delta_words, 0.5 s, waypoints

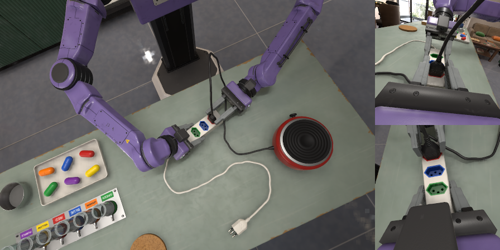R -42 688 161, 56 71 43, 61 0 -79, 52. L 23 653 211, -78 12 -61, -62 -1 79, 34. Camera 1519, -9 96 27, 100 10 0

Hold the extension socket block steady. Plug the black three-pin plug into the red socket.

R right 1 tipaway 0 close 10 L down 14 near 1 tipaway 1 close 34
